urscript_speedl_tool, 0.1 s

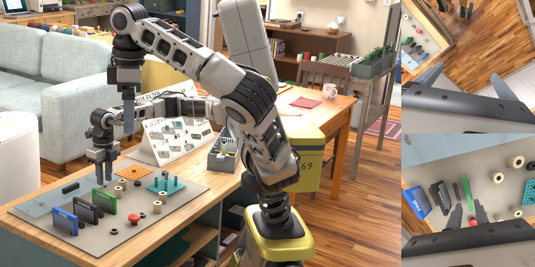R -279 752 1523, 1 100 0, 55 -1 83, 28. L -135 366 1038, 0 100 0, 12 0 -99, 110. Base. Camera 878, 2 35 94, 100 -5 0

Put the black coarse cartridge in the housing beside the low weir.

speedl(in_tool([0.023, -0.206, 0.038, -0.01, -0.02, 0.11]), a=5) # right
rq_move(190) # right
speedl(in_tool([0.000, 0.000, 0.000, 0.00, 0.00, 0.00]), a=5) # left
rq_move(0) # left
set_base([0.000, 0.000, 0.00])
